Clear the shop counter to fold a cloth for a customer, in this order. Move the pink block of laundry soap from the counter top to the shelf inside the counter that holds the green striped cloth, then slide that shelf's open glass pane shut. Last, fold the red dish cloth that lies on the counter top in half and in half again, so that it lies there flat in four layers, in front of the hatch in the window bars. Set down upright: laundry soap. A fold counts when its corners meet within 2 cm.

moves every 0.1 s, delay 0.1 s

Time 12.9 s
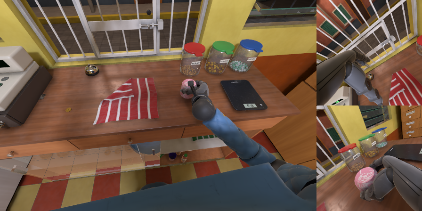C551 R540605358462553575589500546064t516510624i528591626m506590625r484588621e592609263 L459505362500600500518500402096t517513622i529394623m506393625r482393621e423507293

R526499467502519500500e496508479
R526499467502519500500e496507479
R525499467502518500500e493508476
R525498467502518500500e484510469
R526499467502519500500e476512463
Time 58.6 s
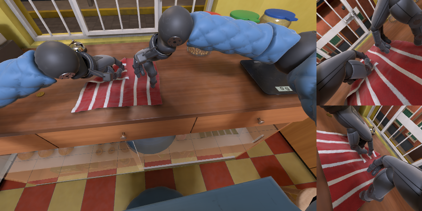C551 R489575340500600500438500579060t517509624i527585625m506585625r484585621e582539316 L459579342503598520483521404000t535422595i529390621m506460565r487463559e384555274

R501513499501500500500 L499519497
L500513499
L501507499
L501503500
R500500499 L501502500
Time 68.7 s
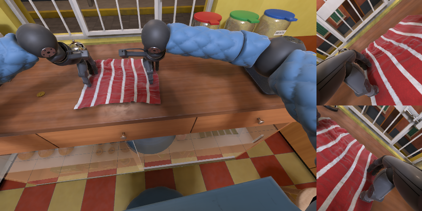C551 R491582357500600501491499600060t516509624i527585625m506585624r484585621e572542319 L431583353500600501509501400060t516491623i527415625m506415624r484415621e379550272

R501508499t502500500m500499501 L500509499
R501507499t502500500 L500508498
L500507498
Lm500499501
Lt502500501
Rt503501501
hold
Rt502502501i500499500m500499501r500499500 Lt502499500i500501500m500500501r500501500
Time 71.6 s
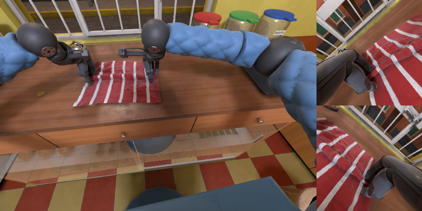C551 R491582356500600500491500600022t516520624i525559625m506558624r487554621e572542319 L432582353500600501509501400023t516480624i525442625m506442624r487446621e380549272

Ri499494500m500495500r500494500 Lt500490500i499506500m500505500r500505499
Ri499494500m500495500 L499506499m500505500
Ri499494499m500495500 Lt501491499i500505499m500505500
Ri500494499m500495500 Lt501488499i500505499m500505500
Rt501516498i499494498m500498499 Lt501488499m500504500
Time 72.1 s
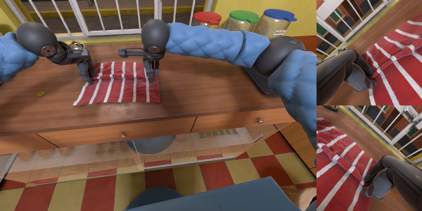C551 R491582357500600501491499600015t516519624i524550625m506550625r487547621e571542319 L432582353500600500509500400009t516475624i524450624m506449624r487452621e380549272

R501507499t502529493i499488495m500496497
Rt504540487i499484492m500493495 Lt501489499
Rt504533487i499484492m500492496 Lt501489499
Lt501489499
Rt504532487m500491496 Lt501488499
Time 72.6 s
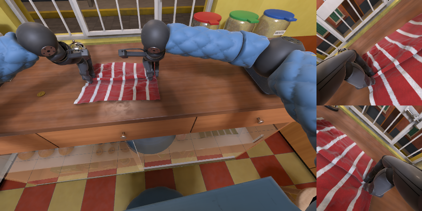C551 R491582356500600501491499600000t516531623i523546623m506547623r487547621e571542319 L432582353500600500509500400000t516468625i524452624m506452625r487452621e380549273

Rm500490496 Lt502484496i500505498m500503499
L499506500t504472489i499513494m500507496
Rt504533486 Lt506461481i498519490m500511494
Lt506460481i498520490
Lt506461481
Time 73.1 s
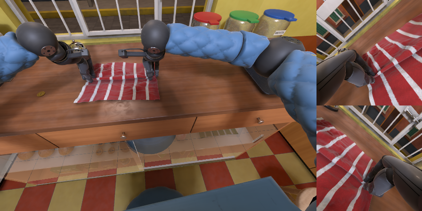C551 R491582356500600501491499600000t516531623i523546623m506546624r487547621e571542319 L432582353500600500509500400000t515465625i524451624m506452625r487452621e380549272

hold
hold
R502492498 L499492498
R502478497 L500478497
R502466496t505533486 L502465496
R503461494 L503460493
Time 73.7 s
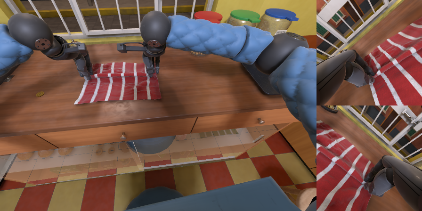C551 R492574355500600501491499600000t516533623i523546624m506547625r487547621e572538318 L432574351500600500509500400000t515464625i524452624m506452625r487452621e380546272

R504461493e500479499 L504460492
R505462493e502478498 L505462492
R507461491 L507462491500499500500
R509461488 L510462488
R513463484500499500500 L514463483
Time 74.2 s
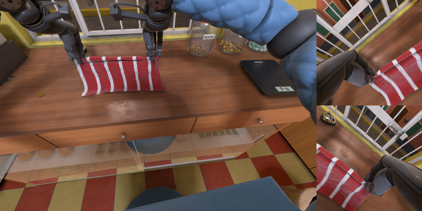C551 R494554351500600501491499600000t516533623i523547624m506547625r487547621e573527317 L435554347500600501510501400000t515464625i524452624m506452625r487452621e382536275

R517465479e515478494 L518465477e507479505
R522472471500499500500e523473490 L523472469500499500500
R526479464e528472486 L526479462e504481501
R528487460499499500500e531475484 L528487458500499500500e502472496
R528493458e531481483 L528493456e503470494
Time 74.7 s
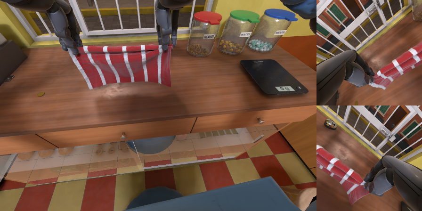C551 R506541335500600501489499599000t516533623i523547624m506547625r487547621e586513311 L447541330500600501511501401000t515464625i524452624m506452625r487452621e384524275

R528499457499499500500e530488484 L528499455499499500500e504469495
R528503457498499499500e529488482 L528503455498499500500e507468495
R527506456496499499500e526492483 L527505455497499500500e509469496
R525508456494499499500e523499487 L526508455495499499500e512473498
R522512459491499499500e518503490 L523512457491499498500
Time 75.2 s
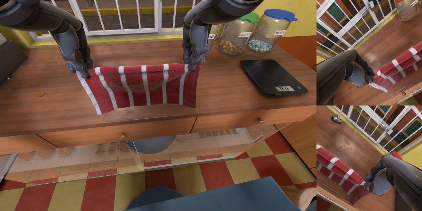C551 R521543312501600497487503599000t516533623i523547624m506547625r487547621e600507302 L461543306500600498513498401000t515464625i524452624m506452625r487452621e387507272

R518517463488499498500e515508495 L519517462487499498500
R513524475487499498500e511514499 L514523474487500498500
R508528490490499498500 L509527489490500498500
R502522511499500500500 L503522511500500500500
R498514530508500501500 L498514530509500501500
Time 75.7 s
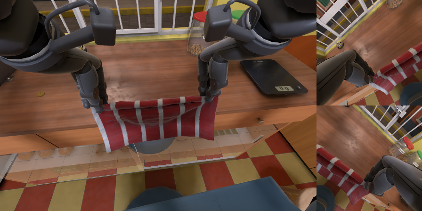C551 R527555303503598482486518597000t516533623i523547624m506547625r487547621e606514301 L468555296502598482514482403000t515464625i524451624m506452625r487452621e392510277

R496510539510500501500 L495510539510500501500
R495510541508500501500 L494510541508500501500
R494511541 L494511542
R495512542500500500500e497512506 L494512542500500500500e501511504
R495514542496500500500e494510507 L495513541496500499500e505513507
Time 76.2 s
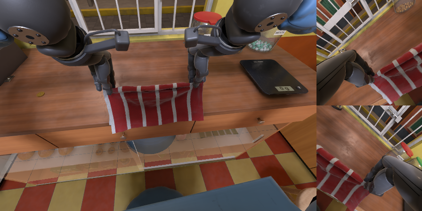C551 R525562325502600491486509599000t516533623i523547624m506547625r487547621e606521303 L465562319501600492514492401000t515464625i524451624m506452625r487452621e392517279

R495515540494500499500e490515510 L495515540494500499500e507520511
R495518538493500499500 L495518538492500499500
R495519536492500499500 L495519536491500498500
R496519533491500499500 L495519533491500498500
R496518531491500499500 L495518530491500498500
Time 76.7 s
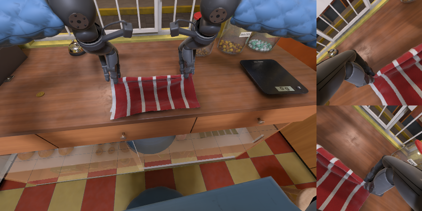C551 R523572346504597476486524596000t516533623i523547624m506547625r487547621e599528309 L463572339503597476514476404000t515464625i524451624m506452625r487452621e397526285

R496517528492500499500 L496516527492500499500
R496515525493500499500 L497515525494500499500
R497512521495500499500 L497512522495500499500
R498509517496500499500 L497509517496500499500
R499504509 L499504509
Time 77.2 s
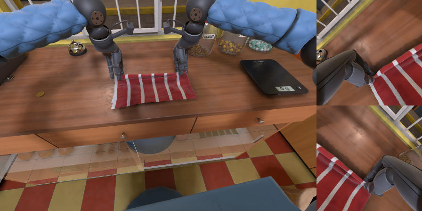C551 R521580359506593463487537592000t516533623i523547624m506547625r487547621e590532313 L461580352505593463513463408000t515464625i524451624m506452625r487452621e406531290

R499501502 L500500502
hold
hold
R500498499
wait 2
R499498499
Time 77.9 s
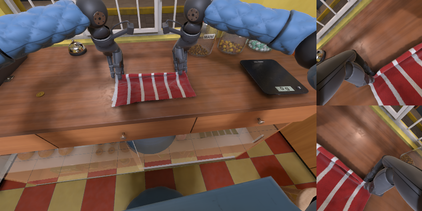C551 R521580360506593463487537592000t516533623i523547624m506547625r487547621e589533313 L462580353505593464513463408000t515464625i524451624m506452625r487452621e407531291

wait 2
R500498499
hold
Rt505530487i499484492m500493495r500502500 Lt506465483i499518491m500508495r500499501
Rt503514495i500500499m500506499r499507500 Lt503483493i500502498m500495499r499488502
Rt501491500i502523503m500525501r498525502 Lt502510499i502480502m500481501r498477502
Rt501479501i503529501m500529502r497531500 Lt501525500i503468501m500471502r497470499
Rt500474502i503527500m500521500 Lt501530500i503473500m500477500r498477499
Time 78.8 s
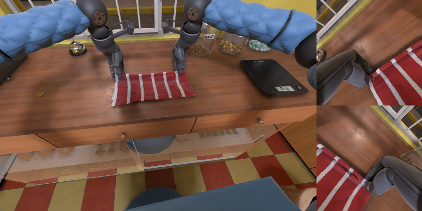C551 R521580360506593463487537592022t517528623i525565626m506568626r486569623e589533313 L462580353505593464513463408019t517470624i525434626m506435626r485431622e407531291

Rt500484501i502517499m500514499r499511498 Lt500518500i502484499m500487499r499488499
Rt500495500i501510499r500505499 Li501491499m500493499
Ri501507500 Li501493499
Ri501507500 Lt500499500
Li501494500
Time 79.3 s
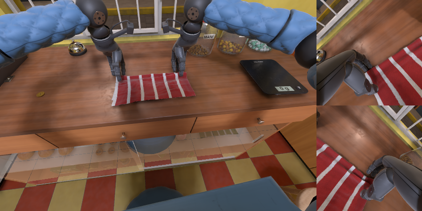C551 R521579360505593464487537592051t517513624i526579624m506581625r484581621e589533314 L462580353505593464513463408052t517488624i527420624m506420625r484419621e407531291

Ri501506500
Ri501506500 Lm500499499
R500499500i501506500 L499500501
R499497504 L499497505
R499493507502501500500i500505500 L499493507501500500500
R499489505506501501500 L499488505505500501500
R500484502510501502500i500498500 L500485501510501502500i500502500
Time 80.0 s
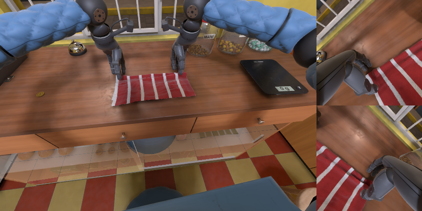C551 R520578362505594465487535593055t517513624i527585624m506581625r484581621e589531313 L461578355505594465513465407054t517487624i527415624m506419624r484419621e408530291

R500483498513501502500i500496500e510491495 L500484498514501502500i500504500e488491494
R500483497515501502500 L500484498515501502500e488489493
R500484498515501502500 L500483498515501502500e487492492
R500485498514501502500i500499500 L500485497514501501500
R500488499511501501500 L500488498511501501500
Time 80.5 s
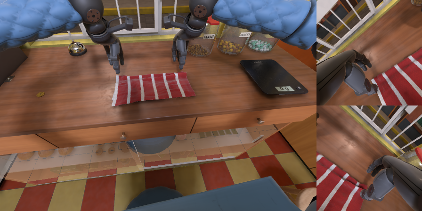C551 R520570363501600490488510599053t517513624i527582624m506581625r484581621e596528310 L461570356501600490512490401052t517487624i527419624m506419624r484419621e400525287

R500491499508501501500 L500491499508501501500
hold
R499498498
hold
hold
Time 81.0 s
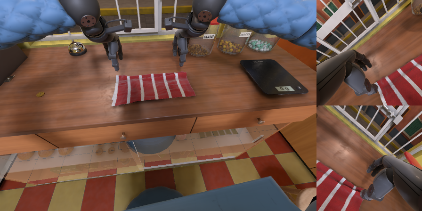C551 R520567363500600500489500599053t517513624i527581624m506581625r484581621e597527310 L461567357500600500511500401052t517487624i527419624m506419624r484419621e399525286

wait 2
L500499498
hold
L499499498
R500499498
hold
L500499498t500502500i500498500m500498500r500498500
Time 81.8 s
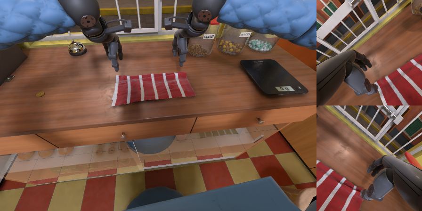C551 R520567363500600500489500599053t517513624i527581624m506581625r484581621e597527310 L461568356500600500511500401052t517487624i527419624m506419624r484419621e399525286

R500499499 L500500488502500500500
L500503475505501501500
L500505464508501501500
L501507458508501501500e480501487
L501507456508502501500
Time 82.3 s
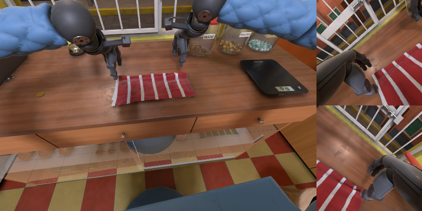C551 R520568363500600500489500599053t517513624i527581624m506581625r484581621e597528310 L461570343499599510509510401056t517489623i527417624m506417624r484417621e391526281

L501507457508502501500
L501511465506501500500
L500514476504501500500
L500515488
L500514495
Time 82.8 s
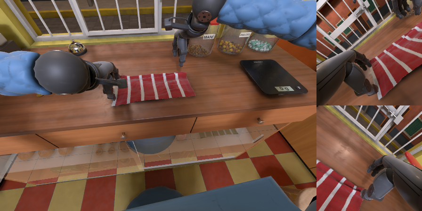C551 R520568363500600500489500599053t517513624i527581624m506581625r484581621e597528310 L461577328499598521507521402056t517489623i527417624m506417624r484417621e386530278

L500512498500500501500
L500508499
L501504499500500500500
hold
L502502500
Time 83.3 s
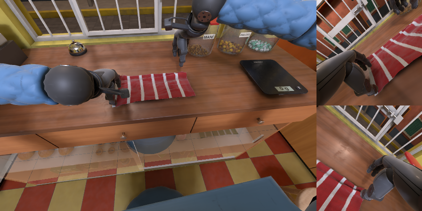C551 R520568363500600500489500599053t517513624i527581624m506581625r484581621e597528310 L461581328499598521507521402056t516489623i527417624m506417624r484417621e386532279

L504501501t501501500
L507501501e506498505
L509501501t502501500
L509501500t503501501m500500501
L507501500
